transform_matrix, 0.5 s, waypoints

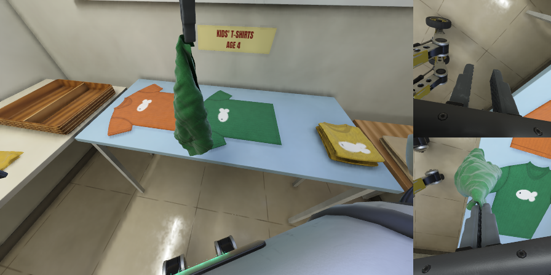R 431 -86 436, 8 -1 -100, 100 -1 8, 2. L 346 350 242, 0 -9 -100, 100 -3 0, 25. Base. Head -17 49. Camera 115 -23 502, 63 -19 -75, -30 -96 0
right matrix: 0.012 0.997 0.082 0.431 1.000 -0.012 -0.007 -0.086 -0.006 0.082 -0.997 0.436; gripper: 0.002
left matrix: 0.032 0.999 -0.003 0.346 0.996 -0.032 -0.085 0.350 -0.085 0.000 -0.996 0.242; gripper: 0.025
base: 0.000 0.000 0.000
head: -0.300 0.852

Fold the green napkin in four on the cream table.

right matrix: 0.012 0.996 0.084 0.431 1.000 -0.011 -0.007 -0.086 -0.006 0.084 -0.996 0.436; gripper: 0.000
left matrix: 0.032 0.999 -0.003 0.345 0.996 -0.032 -0.085 0.350 -0.085 -0.001 -0.996 0.242
base: 0.000 0.000 0.305
